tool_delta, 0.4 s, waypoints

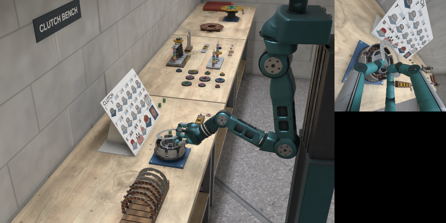R 32 914 1486, -63 44 64, 48 -43 77, 13, tips 0 -21 153, 2 1 143, -18 11 153. Base. Camera 1905, -1 47 88, 100 2 0

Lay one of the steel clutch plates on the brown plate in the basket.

R493499502499502497504t500502499i488494490m501499499
